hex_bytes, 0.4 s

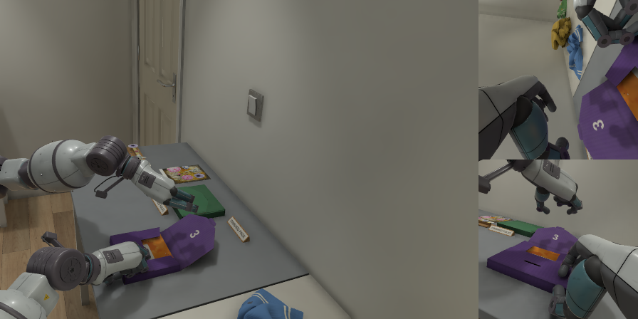R -219 695 804, 3 88 48, 83 -29 48, 8, tips 24 38 133, 26 79 135, 9 54 93. L -92 571 960, 67 59 45, -65 17 74, 37, tips 23 -19 141, 23 -97 142, 8 -55 93. Base. Camera 713, 4 40 91, 100 -9 0

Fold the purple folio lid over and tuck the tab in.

800800800800800800EC98008008008008008008008008007DE7F88806869CB578B0A800800800800800800800800800800800800
